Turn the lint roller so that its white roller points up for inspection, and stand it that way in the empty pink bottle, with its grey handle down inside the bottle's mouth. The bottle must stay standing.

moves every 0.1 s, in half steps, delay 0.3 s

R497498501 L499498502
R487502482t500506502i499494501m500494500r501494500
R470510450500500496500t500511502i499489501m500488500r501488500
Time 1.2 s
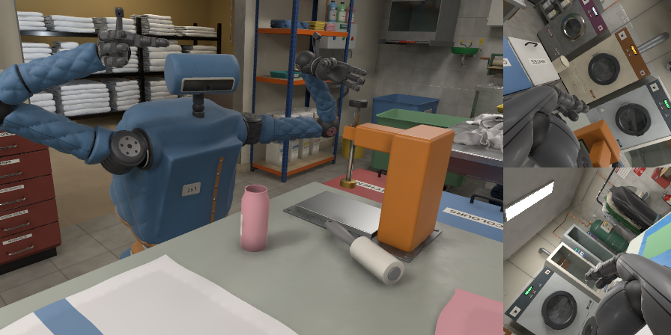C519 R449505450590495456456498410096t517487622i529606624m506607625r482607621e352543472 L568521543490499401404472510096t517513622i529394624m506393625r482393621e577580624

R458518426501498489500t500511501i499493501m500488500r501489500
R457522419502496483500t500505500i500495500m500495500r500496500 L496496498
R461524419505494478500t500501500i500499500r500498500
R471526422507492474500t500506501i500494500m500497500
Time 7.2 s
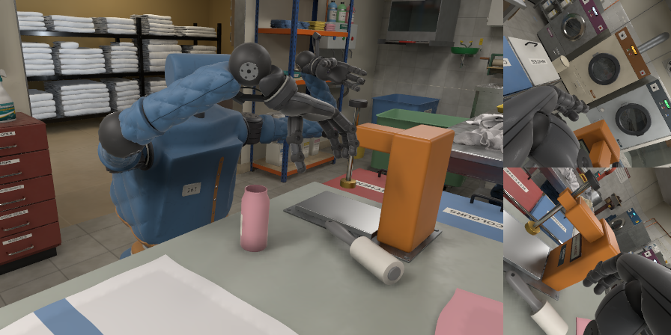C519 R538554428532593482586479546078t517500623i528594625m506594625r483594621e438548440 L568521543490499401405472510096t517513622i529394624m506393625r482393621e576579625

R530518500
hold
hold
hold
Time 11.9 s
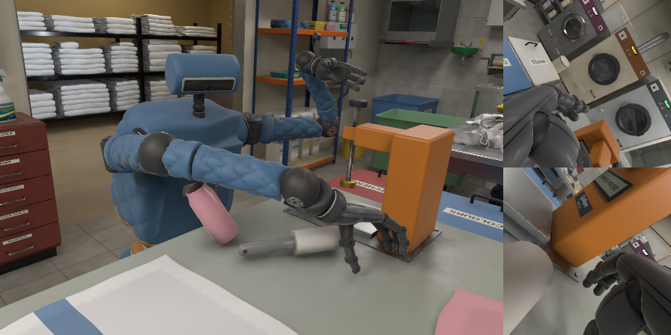C519 R566602421539590482587470539075t517501624i528592625m506592625r483592621e456559445 L568521543490499401405472510096t517513622i529394624m506393625r482393621e576579625

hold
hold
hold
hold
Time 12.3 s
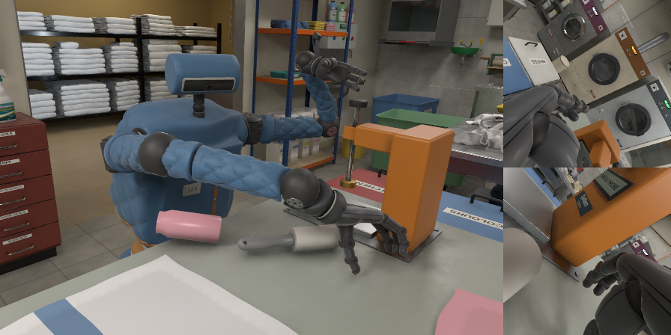C519 R566602421539590482587470539075t517501624i528592625m506592625r483592621e456559445 L568521543490499401405472510096t517513622i529394624m506393625r482393621e576579625

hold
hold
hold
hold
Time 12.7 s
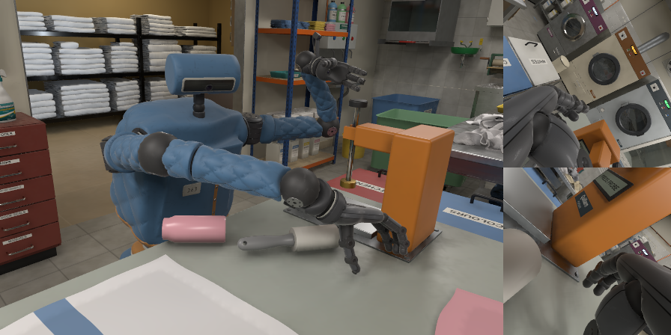C519 R566602421539590482587470539075t517501624i528592625m506592625r483592621e456559445 L568521543490499401405472510096t517513622i529394624m506393625r482393621e576579625

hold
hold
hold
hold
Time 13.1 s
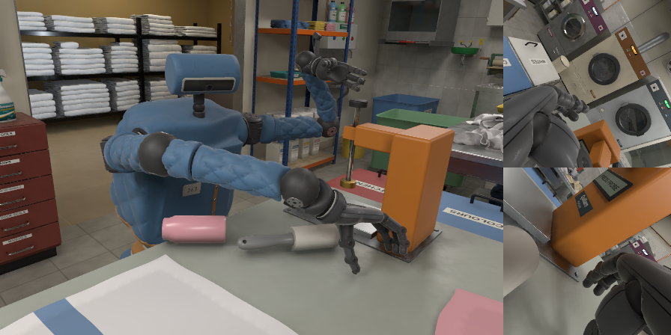C519 R566602421539590482587470539075t517501624i528592625m506592625r483592621e456559445 L568521543490499401405472510096t517513622i529394624m506393625r482393621e576579625

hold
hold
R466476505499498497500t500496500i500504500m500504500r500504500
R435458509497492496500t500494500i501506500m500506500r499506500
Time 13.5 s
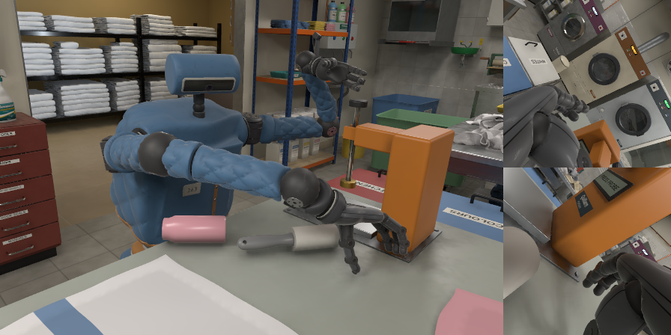C519 R566602421539590482587470539075t517501624i528592625m506592625r483592621e456559445 L568521543490499401405472510096t517513622i529394624m506393625r482393621e576579625

R409446509496484491500
R403452513495476488500
R397458512494472486500t500499500r500501500
R393464514494470486500
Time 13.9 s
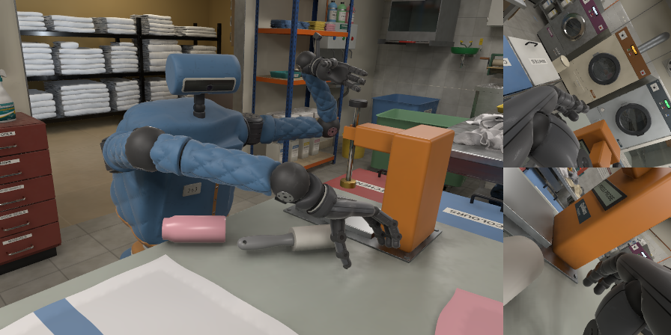C519 R560597422541590482586469541082t517498624i528596625m506596625r483596621e447555442 L569521543490499401405472510096t517513622i529394623m506393625r482393621e576579625

R391470515494468486500
R390476517492468485500
R390482517492466485500
R390484517491466486500e420530499
